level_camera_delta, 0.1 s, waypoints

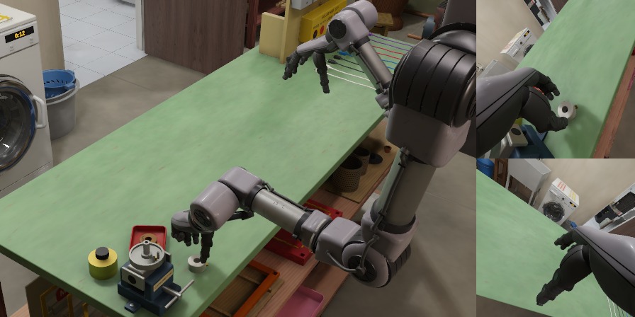R 221 699 1446, 0 100 0, -78 0 63, 96, tips 15 -12 123, 26 105 124, 5 106 125, -16 106 122, -40 102 103. L -30 929 1046, 0 100 -1, 42 -1 -91, 47, tips 15 -16 124, 23 -77 125, 5 -78 125, -11 -40 66, -27 -37 60. Base. Camera 987, 4 55 84, 100 -6 0

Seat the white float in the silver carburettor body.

R500500500 L500530500501501500502t500501500i500499500m500499500r500500500l500500500 B500500500
